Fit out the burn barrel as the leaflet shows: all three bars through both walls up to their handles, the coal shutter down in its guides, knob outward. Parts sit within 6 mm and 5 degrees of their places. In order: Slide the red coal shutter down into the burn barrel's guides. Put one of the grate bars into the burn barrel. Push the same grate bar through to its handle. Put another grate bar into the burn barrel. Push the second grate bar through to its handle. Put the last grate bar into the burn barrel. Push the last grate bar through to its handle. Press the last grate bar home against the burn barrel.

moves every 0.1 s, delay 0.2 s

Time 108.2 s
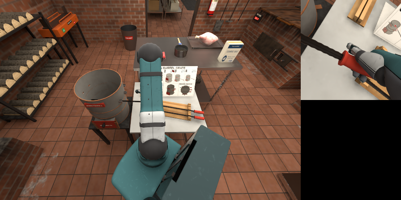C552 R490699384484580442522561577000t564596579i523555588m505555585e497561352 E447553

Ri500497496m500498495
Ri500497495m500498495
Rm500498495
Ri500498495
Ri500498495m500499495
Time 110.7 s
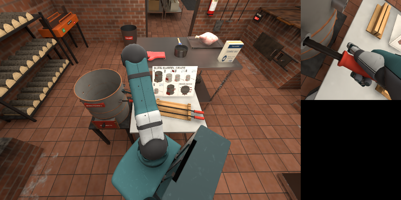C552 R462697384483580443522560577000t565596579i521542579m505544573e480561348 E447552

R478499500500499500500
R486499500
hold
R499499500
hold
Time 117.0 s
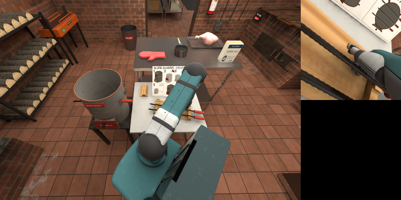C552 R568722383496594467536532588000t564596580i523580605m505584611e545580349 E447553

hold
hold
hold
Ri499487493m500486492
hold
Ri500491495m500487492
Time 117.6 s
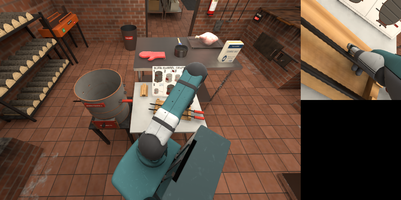C552 R568721382493592462534538586000t564596580i523580605m505583611e546579349 E447553

Ri501504503m500489490
Rm500490490
Ri500496498m500497498
Rt498501500i499494496m500497497
Rt496502499i499494496m500496496
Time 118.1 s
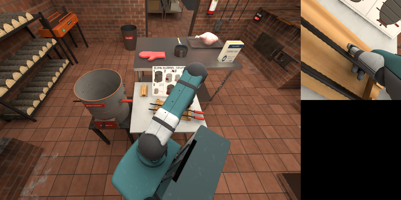C552 R568721381493592461534539586000t564596580i523575603m505563596e546580349 E447553

R500498500t495502499i500494495
Rt495502499i500493495m500495494
Rt495502499i500494495m500496494
Ri500496496
Rt497501499i500496496m501497495
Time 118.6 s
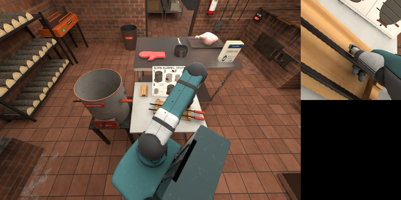C552 R568721381493592461534539586000t558598579i522563595m504559592e546580348 E447552

Ri500496496m501497495
Ri500496496
Rt499501500i500497496m500498495
Ri500497496m500498495
R500498500i500497496m500498495
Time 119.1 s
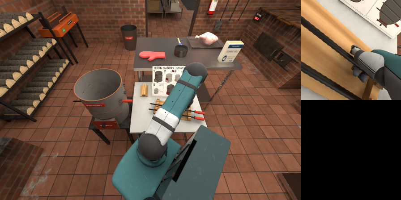C552 R568721381493592461534539586000t555599577i523557589m505556585e546580349 E447553

Ri500497496m500498495
Ri500497496m500498495
R500498501i500498496m500499495
Ri500498496m500499496
R500496500i500498496m500499496
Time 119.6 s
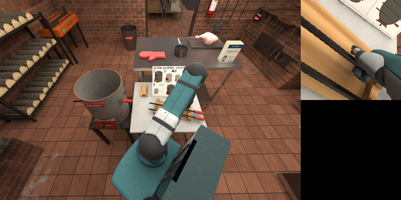C552 R568721381493592461534539586000t554600578i522553583m505553578e546580348 E447553

R500485500i500498496m500499496
R497472503i500498496m500499496
R487463513498497502500i500499496m500499496
R476462524495494504500i500499496m500500496
R468468533493492505500i500499496m500500496
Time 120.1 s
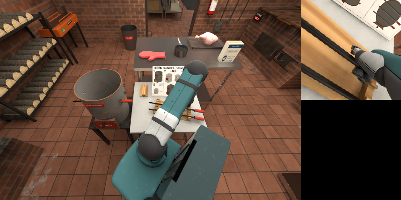C552 R567714382493592461534539586000t554600578i522550577m505552572e542572347 E447552

R462475536492491505500t502499501i500499496m500500496
R459481537492491505500t501499500i500499496m500500496
R457484537492491504500i500499496m500500496
R454487533492492504500i500500496m500500496
R454488527494493503500t501500501i500500496m500500496
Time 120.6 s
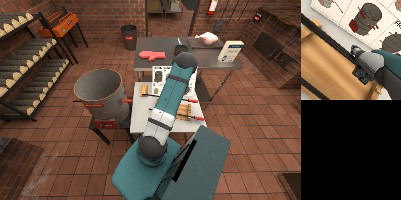C552 R549700399492585448517552583000t555600578i522549571m505552567e529571353 E447553

R461492516497496501500i500500496
R471496507499499500500t502499501i500500496m500500496
R484498501500500500500t504498501i500500496
Rt505497501i500500496m500501496
R500499500t508496501m500501496
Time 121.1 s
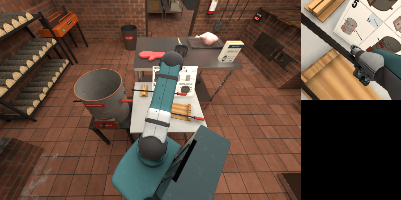C552 R530696408494580440508560580000t556600578i522549566m505550564e519572357 E447553

Ri501500496
Rm500501496
Rt502499501i500501497m500501496
R500499500i500501497m500501496
R500500500i500501497m500501496
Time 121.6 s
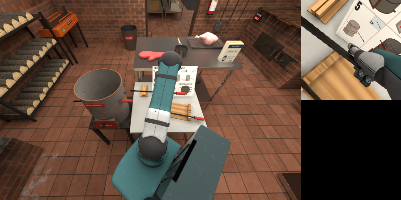C552 R529696407494580440508560580000t564596579i523548561m505549562e519572357 E447552

Ri500501497m500501496
Ri500501497m500501496
Ri500501497m500501496
Ri500501497m500501496
Ri500501497
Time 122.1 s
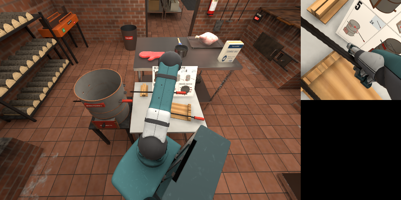C552 R529696407494580440508560580000t564596579i523548559m505547559e519572357 E447552

Rm500501496
hold
Rm500502496
Rm500502496
hold
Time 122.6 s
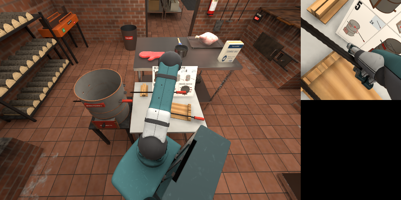C552 R529696407494580440508560580000t564596580i523547557m505546556e519572357 E447553

hold
hold
hold
hold
hold
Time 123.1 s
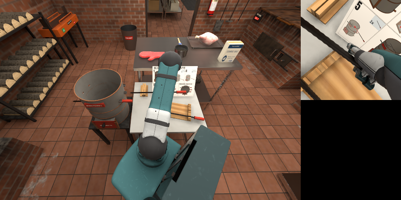C552 R529696407494580440508560580000t564596580i523546556m505545554e519572357 E447553

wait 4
R493494500501499500500
R486491500
R481492500501499500500
R481495500500499500500
R482497500
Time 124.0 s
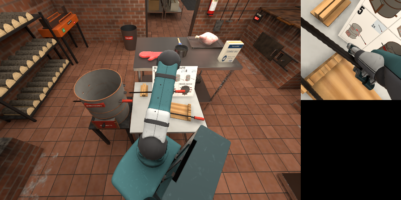C552 R525694407495580441507559580000t564596580i523546556m505545554e516570356 E447553

R483498499
R489499499
hold
hold
hold
